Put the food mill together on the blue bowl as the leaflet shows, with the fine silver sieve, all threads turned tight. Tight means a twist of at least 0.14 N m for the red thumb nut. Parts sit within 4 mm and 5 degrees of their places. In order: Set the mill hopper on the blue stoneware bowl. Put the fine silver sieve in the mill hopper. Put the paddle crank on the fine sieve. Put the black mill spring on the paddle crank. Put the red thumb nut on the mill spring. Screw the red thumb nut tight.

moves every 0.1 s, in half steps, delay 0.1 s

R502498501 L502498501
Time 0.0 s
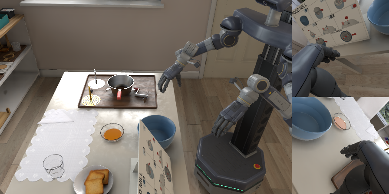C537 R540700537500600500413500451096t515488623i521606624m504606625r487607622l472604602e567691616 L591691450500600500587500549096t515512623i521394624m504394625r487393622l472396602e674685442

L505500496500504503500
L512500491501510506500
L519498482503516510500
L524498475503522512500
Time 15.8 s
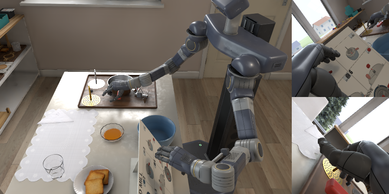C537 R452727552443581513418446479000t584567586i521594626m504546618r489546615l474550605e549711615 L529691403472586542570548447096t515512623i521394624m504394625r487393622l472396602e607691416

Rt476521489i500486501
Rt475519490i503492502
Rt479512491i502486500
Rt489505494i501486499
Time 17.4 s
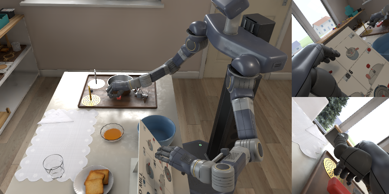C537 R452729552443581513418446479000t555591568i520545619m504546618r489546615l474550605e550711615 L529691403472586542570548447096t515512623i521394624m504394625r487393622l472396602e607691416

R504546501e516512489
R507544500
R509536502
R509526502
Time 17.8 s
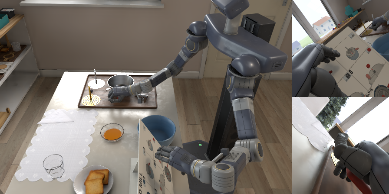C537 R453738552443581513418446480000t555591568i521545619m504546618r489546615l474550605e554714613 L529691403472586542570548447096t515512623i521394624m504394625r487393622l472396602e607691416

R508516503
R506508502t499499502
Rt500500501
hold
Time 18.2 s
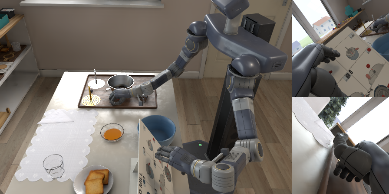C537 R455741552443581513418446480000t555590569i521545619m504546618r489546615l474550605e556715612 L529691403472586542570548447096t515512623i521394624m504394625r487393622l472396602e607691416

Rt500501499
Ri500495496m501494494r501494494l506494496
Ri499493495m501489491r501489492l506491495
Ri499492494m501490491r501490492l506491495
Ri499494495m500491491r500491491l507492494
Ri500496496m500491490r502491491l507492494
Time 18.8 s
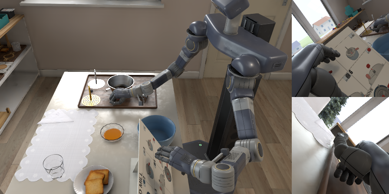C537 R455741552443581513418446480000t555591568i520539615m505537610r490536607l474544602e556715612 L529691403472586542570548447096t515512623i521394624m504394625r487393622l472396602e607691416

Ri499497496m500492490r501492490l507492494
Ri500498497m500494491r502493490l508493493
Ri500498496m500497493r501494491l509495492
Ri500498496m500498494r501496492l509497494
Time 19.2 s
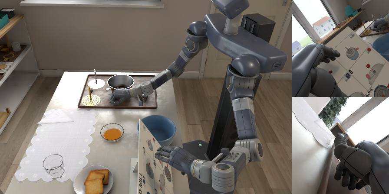C537 R455741552443581513418446480000t554591568i519534609m505527598r491526596l478532594e556715612 L529691403472586542570548447096t515512623i521394624m504394625r487393622l472396602e607691416

Ri500498496m500499495r500498494l507499495
Ri499498496m500500495r500500495l506500496
Ri500499496m500501496r500500496
Ri500499496m500501496r499500496l505501497
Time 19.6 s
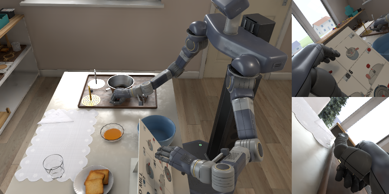C537 R455741552443581513418446480000t554591568i519531603m505526589r493523585l483528588e556715612 L529691403472586542570548447096t515512623i521394624m504394625r487393622l472396602e607691416

Ri500499496m500501496r499500496l505501497
Ri500499496m500501496r499501496
Ri500499496m500501496r499501496l504501497
Ri500499496m500501496r499501496l504501497
Ri500499496m500501496r499501496l504501497
Ri500500496m500501496r499501496l504501497
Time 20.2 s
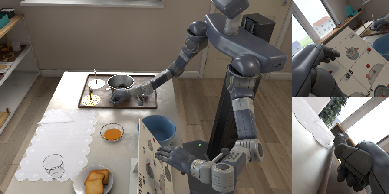C537 R455741552443581513418446480000t555591568i519529595m505528582r492524579l484528584e556715612 L529691403472586542570548447096t515512623i521394624m504394625r487393622l472396602e607691416

Ri500500496m500501496r499501496l504501496
Ri500500496m500502496r499501496
Ri500500496m500502496r499501496l504501496
Ri500500496m500502496r499501496l504501496
Ri500500496m500502496r499501496l504501496
Ri500500496m500502496r499501496l504501496
Ri500501496m500502497r499502496l504501496
Ri500501496m500502497r499502496l504501496
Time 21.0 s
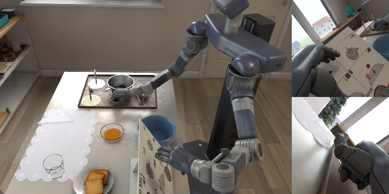C537 R455741552443581513418446480000t554591568i519530585m505533572r492528570l485529579e556715612 L529691403472586542570548447096t515512623i521394624m504394625r487393622l472396602e607691416

Ri500501496m500502497r499502496l504501496
Ri500501496m500503497r499502496l503501496
Ri500501496m500503497r499502496l503501496
Ri500501496m500503497r499502497
Ri500501496m500503497r499502497l502501496
Ri500502497r499502497
Ri500502497m500503498r499502497
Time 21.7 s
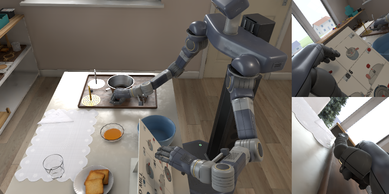C537 R455742552443581513418446480000t554591568i519532577m505538566r492533564l486529574e556715612 L529691403472586542570548447096t515512623i521394624m504394625r487393622l472396602e607691416

R502498501500500500500i500502497m500503498r499502497l502501497
Ri500502496m500503497l502501497
Rr499502497l502501497
Ri501502497m500502497r498502496l502501497
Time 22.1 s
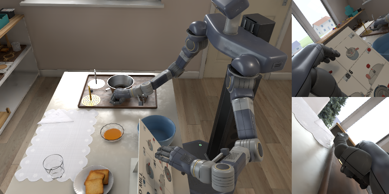C537 R454742552443581512419445481000t555591568i519535572m505540564r492534563l486529572e557715612 L529691403472586542570548447096t515512623i521394624m504394625r487393622l472396602e607691416

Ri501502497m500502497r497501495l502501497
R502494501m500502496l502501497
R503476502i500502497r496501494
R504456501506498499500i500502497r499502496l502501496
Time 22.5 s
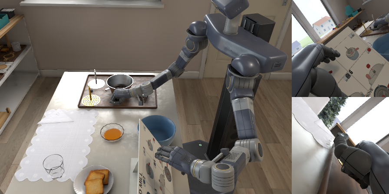C537 R454741552443581512419445481000t554591568i520537569m505540564r490534562l486530572e557715612 L529691403472586542570548447096t515512623i521394624m504394625r487393622l472396602e607691416

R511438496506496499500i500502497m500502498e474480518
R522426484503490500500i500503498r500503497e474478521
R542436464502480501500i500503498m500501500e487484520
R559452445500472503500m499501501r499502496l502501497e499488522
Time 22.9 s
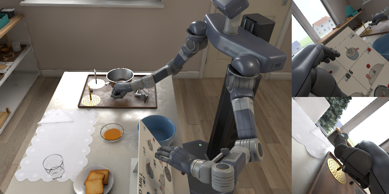C537 R458727549442581509420445476000t554591568i520540565m505541563r491535562l486530571e554712615 L529691403472586541570548447096t515512623i521394624m504394625r487393622l472396602e607690416

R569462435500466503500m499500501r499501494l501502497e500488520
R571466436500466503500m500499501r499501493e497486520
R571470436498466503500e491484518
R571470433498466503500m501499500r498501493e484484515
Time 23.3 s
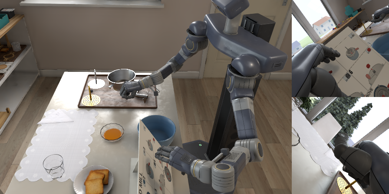C537 R472719534439579492430442458000t554591568i520542564m505540565r491535562l486531570e554710620 L529691403472586542570548447096t515512623i521394624m504394625r487393622l472396602e607690416

R572472434500466503500e477484510
R574474435502466501500e474486505
R574478435502466501500r500502497l500501497e471490498
R577482435502468501500m500501499e467492490
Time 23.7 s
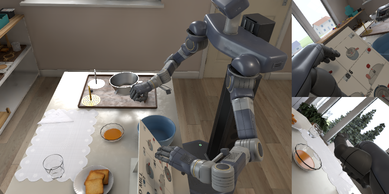C537 R488714518443578475444440443000t555591568i520542564m506540565r490535561l486531570e551707622 L529691403472586542570548447096t515512623i521394624m504394625r487393622l472396602e607690416

R577484435502470501500e465494484
R578486436503470502500r499502496l501501498e462496477
R578490436503470502500m499500499r498501495e460500473
R578492436503470502500r498501494
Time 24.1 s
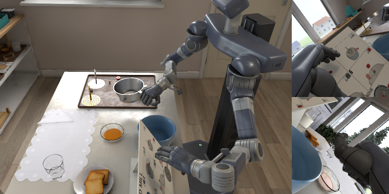C537 R505711503449577462459440431000t555591568i520542564m506540564r491535562l485531570e545706618 L529691403472586541570548447096t515512623i521394624m504394625r487393622l472396602e607690416

R579492439506470502500r497501493
R579494439506472502500
R579496439506472502500
R579498439506472502500m501500500r500503497
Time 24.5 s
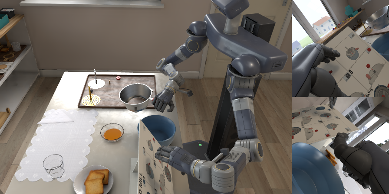C537 R523710488459578454475441423000t554591568i520542564m505540564r490535562l484531570e538708608 L529691403472586542570548447096t515512623i521394624m504394625r487393622l472396602e607690416

R581498439506472502500m501501501e466500432
R580498440506474502500m502501501e467496428
R575498444504476501500r500502495e470494427
R568498449504476501500m500501500r499501494
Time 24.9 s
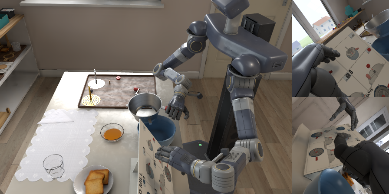C537 R540710474469580449492444417000t554591568i520542564m506540565r491536563l485531570e531708593 L529691403472586541570548447096t515512623i521394624m504394625r487393622l472396602e607690416

R558498456503480502500i500500499m499501499r499501493
R546496465502484504500
R535498476502488504500
R524496485502492504500
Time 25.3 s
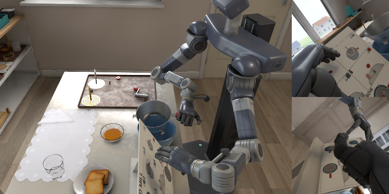C537 R553710464477581447503446416000t554591568i520542563m506541564r491535562l485531570e527707580 L529691403472586542570548447096t515512623i521394624m504394625r487393622l472396602e607691416

hold
R504496501
Rm500499499r499502497
Rm499499499
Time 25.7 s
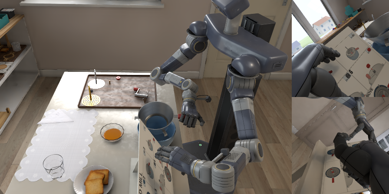C537 R555710462478582446505446416000t555591568i520542563m506541564r491535562l485531570e527706577 L529691403472586542570548447096t515512623i521394624m504394625r487393622l472396602e607691416

R500500503501500506500m499498499r498502496
R501504506497500508500
R502506507490500510500r497501494
R505512506485500514500m500501500
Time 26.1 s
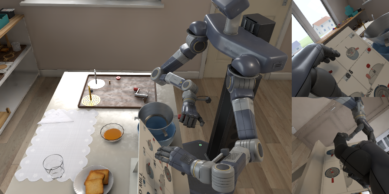C537 R555711462476580444507444417000t554591568i520542563m505539564r490535562l485531570e528707578 L529692403472586542570548447096t515512623i521394624m504394625r487393622l472396602e607691416

R505520506482500514500
R505534506484500511500m501502500r500503497
R505544504488500509500m501502500
R503544502m501503500
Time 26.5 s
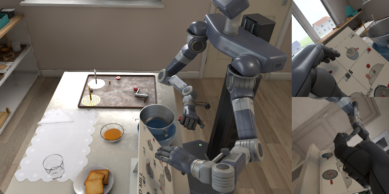C537 R555717463471570435511435425000t554591568i520542563m505540564r490535562l484531570e539715587 L529691403472586542570548447096t515512623i521394624m504394625r487393622l472396602e607691416

R502538504r499502495
R502528504502500504500m500502500r499501494
R502518504m500501500r498501493
hold
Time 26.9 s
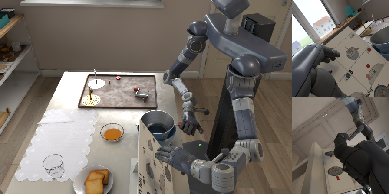C537 R555725462470569434511434426000t554591568i520542563m506542564r491535562l485531570e547718591 L529691403472586542570548447096t515512623i521394624m504394625r487393622l472396602e607690416

R500500503
hold
hold
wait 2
R502504504499500504500
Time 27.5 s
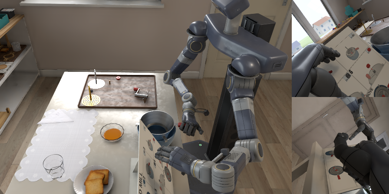C537 R555726462470569434511434426000t555591568i520542563m506542565r491535562l485531570e548719591 L529691403472586542570548447096t515512623i521394624m504394625r487393622l472396602e607690416

R502510504
R500508503500500503500
R502504504
R502502504500500503500m499498499r500503497
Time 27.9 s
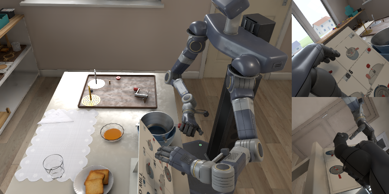C537 R555727462470568433512433426000t555591568i520542563m506542565r491535562l485531570e550719592 L529691403472586542570548447096t515512623i521394624m504394625r487393622l472396602e607690416

Rm498497498
Rm498496497l500501498
Rr498502495
Ri500498503m500498504r500498505l498501506
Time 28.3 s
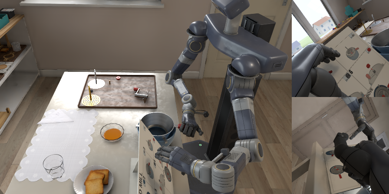C537 R555728462470568433511433427000t554591568i520542563m504539563r491535562l485531570e551720592 L529691403472586542570548447096t515512623i521394624m504394625r487393622l472396602e607690416

Ri501499505m501500508r500501508l497503508
Ri501500507r500501508l496502508
R500502503498500499500i502501507m501501508r498501508l495502507
Ri501501507m500502508r498502508l495503507
